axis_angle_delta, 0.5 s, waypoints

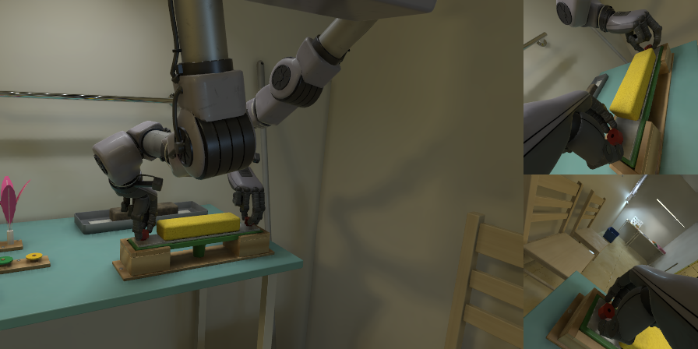R 418 -144 92, -7 5 -100, -100 0 7, 29, tips 15 25 124, 22 69 125, 5 68 125, -11 40 66, -27 38 59. L 416 137 93, 9 -1 -100, -76 64 -7, 28, tips 15 -25 125, 22 -68 126, 5 -68 125, -11 -40 66, -27 -38 59. Base. Camera -503 423 431, 82 -53 -20, -53 -85 7

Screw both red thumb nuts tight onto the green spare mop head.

right position: 0.0 0.0 -0.1; rotation: 0.00 0.00 -1.00 7.1; gripper: 0.4; thumb: 0.2 2.6 -0.8; index: -0.1 -1.5 -0.4; middle: 0.0 -1.4 -0.5; ring: 0.0 0.0 -0.2; little: 0.0 0.0 -0.2
left position: 0.0 0.0 0.0; rotation: 0.00 0.00 -1.00 6.9; gripper: 0.3; thumb: 0.2 -2.7 -0.9; index: -0.1 1.5 -0.4; middle: 0.0 1.6 -0.5; ring: 0.0 0.0 -0.2; little: 0.0 0.0 -0.2
